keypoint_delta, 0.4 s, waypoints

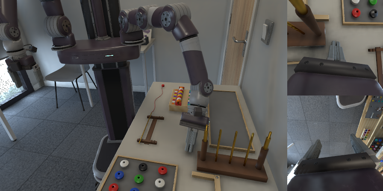R -534 316 739, 0 100 0, 100 0 -3, 94. L 127 499 480, -28 80 -53, -89 -1 46, 3. Base. Camera 519, -4 49 87, 100 8 0

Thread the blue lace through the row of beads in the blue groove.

R500500500500500500500500500 L500500501491501504510501494 B500500500
